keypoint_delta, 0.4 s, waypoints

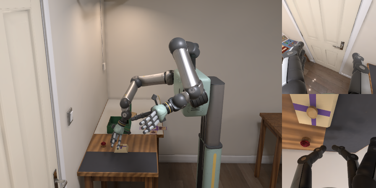R -217 986 1890, -46 88 -11, 25 1 -97, 14, tips 0 -16 145, 23 103 129, 0 15 146, -23 103 129. L -13 549 1245, -87 33 -37, -35 11 93, 126, tips 0 76 145, 23 -74 147, 0 -74 147, -23 -74 147. Base. Camera 1073, 0 31 95, 100 0 0

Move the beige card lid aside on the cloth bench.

R566499541488497523500497473t500487500i500500500m500513500r500500499 L501500501499499499499499499 B500500500
